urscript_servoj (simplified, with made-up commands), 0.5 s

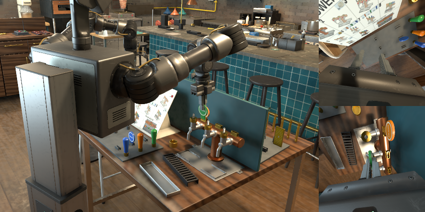R joints 114 28 -118 102 -71 12 90, 544 -243 284, 6 -6 -100, 95 -30 8, 5. L joints 113 23 -121 78 -74 25 -97, 610 260 312, 0 0 -100, -86 -51 0, 44. Torso joints 806. Base. Camera -696 -880 817, 76 54 -36, 59 -81 2
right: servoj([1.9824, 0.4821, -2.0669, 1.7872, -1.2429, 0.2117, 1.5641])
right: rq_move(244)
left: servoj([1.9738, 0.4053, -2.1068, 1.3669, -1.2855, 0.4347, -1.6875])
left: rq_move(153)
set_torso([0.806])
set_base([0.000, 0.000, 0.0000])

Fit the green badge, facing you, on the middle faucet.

right: servoj([1.9543, 0.5047, -2.1663, 1.5294, -1.2006, 0.2418, 1.2922])
right: rq_move(255)
set_base([0.000, 0.000, -0.0002])
